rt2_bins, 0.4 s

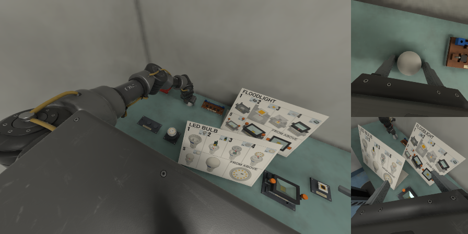R 395 -418 372, 50 57 -65, 85 -48 23, 110. L 703 227 19, 37 -3 -93, -7 -100 0, 74. Base. Head 29 57. Camera 111 33 751, 47 26 -84, 48 -88 0

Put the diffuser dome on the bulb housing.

0 128 128 128 128 128 128 0 128 128 128 128 128 128 125 128 128 128 128 128
